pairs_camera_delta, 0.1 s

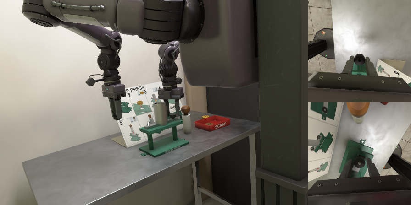R 87 53 1098, 11 97 19, 87 0 -50, 39. L -146 48 920, 11 97 20, -57 -10 81, 31. Base. Camera 421, -11 -97 -20

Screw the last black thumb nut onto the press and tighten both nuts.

R: position x=-1 y=+0 z=+0 rotation rx=-1.9 ry=-16.1 rz=-3.3 grip=-24 | L: position x=+0 y=+0 z=+0 rotation rx=+0.0 ry=-0.1 rz=+0.0 grip=-15 | base forward=+0 left=+0 turn_left=+0.0
